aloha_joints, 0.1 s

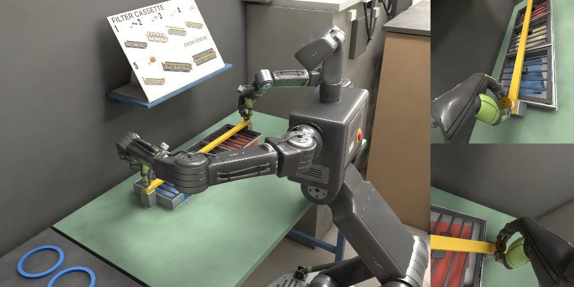R joints 69 65 -66 121 48 -92 79, 476 -316 103, 2 0 -100, 88 -48 1, 23, tips 14 28 124, 24 66 126, 6 67 125, -10 43 56, -22 42 51. L joints 100 58 -105 79 122 -57 -47, 547 301 105, 0 0 -100, -53 85 0, 24, tips 16 -27 124, 23 -66 125, 7 -67 125, -10 -43 56, -22 -42 51. Torso joints 362. Base. Camera -327 1231 915, 47 -74 -48, -86 -51 -5
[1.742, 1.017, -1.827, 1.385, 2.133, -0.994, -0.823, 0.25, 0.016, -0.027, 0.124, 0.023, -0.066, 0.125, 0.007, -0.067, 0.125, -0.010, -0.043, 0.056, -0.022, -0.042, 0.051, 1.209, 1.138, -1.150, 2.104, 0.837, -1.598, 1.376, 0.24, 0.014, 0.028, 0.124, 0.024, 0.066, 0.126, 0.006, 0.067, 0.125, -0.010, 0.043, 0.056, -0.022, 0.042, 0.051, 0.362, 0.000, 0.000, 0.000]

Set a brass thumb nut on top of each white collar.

[1.702, 0.974, -1.779, 1.290, 2.204, -1.107, -1.015, 0.10, 0.016, -0.039, 0.121, 0.022, -0.060, 0.124, 0.006, -0.061, 0.123, -0.011, -0.044, 0.055, -0.021, -0.041, 0.051, 1.215, 1.078, -1.153, 2.086, 0.811, -1.727, 1.509, 0.09, 0.016, 0.040, 0.121, 0.023, 0.060, 0.124, 0.006, 0.059, 0.122, -0.010, 0.043, 0.056, -0.021, 0.042, 0.051, 0.362, 0.000, 0.000, 0.000]
